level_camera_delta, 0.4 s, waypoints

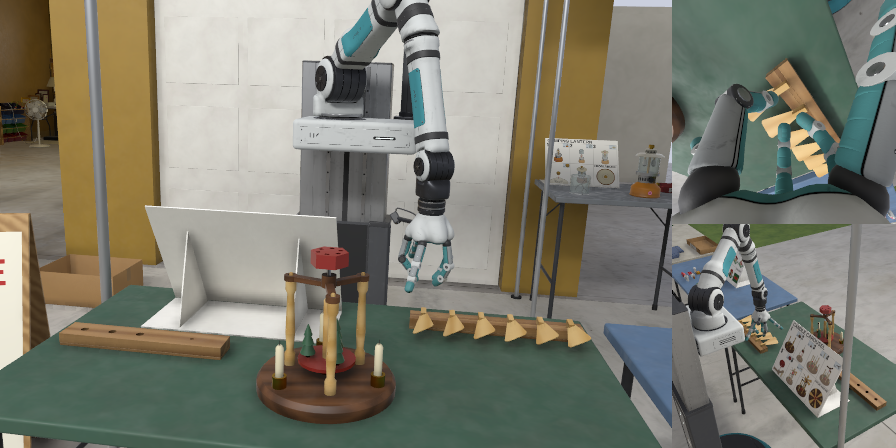R 216 409 1302, 1 100 5, 99 0 -15, 34, tips 0 -25 147, 113 -37 129, 14 20 146, -14 20 146, -111 -36 130. Base. Camera 529, 1 22 98, 100 -3 0

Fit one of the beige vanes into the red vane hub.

R498577499500500500501t500499500i500500500m500500500r500500500l498499499 B500500500
